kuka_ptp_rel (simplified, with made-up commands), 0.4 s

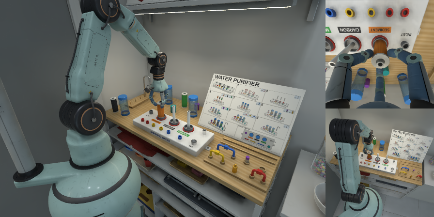R joints 45 18 115 7 42 -61, 301 -304 128, 0 -1 -100, 98 19 0, 35, tips 0 -24 147, 23 14 146, -22 13 147. Torso joints 292. Base. Camera -599 -226 591, 87 -9 -48, -13 -99 -5

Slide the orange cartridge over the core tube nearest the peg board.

PTP_REL {A1 -2.98, A2 -3.94, A3 -0.61, A4 -0.94, A5 4.22, A6 4.73}
GRIP(74.6)
SET_thumb({thumb_x 0.0, thumb_y -21.3, thumb_z 0.4})
SET_index({index_x 17.0, index_y 9.7, index_z 0.4})
SET_middle({middle_x -17.9, middle_y 10.4, middle_z 0.4})
